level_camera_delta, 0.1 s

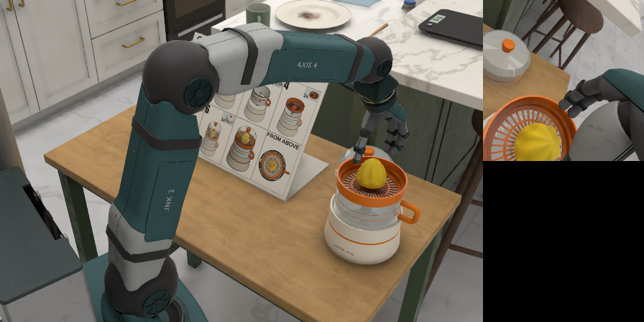R 259 649 905, -16 98 -11, 81 20 55, 79, tips 15 0 124, 24 94 125, 7 94 125. Base. Camera 879, 0 59 80, 100 1 0

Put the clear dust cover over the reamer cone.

R503468513501498499476t500512500i500486500m499487500 B500500500
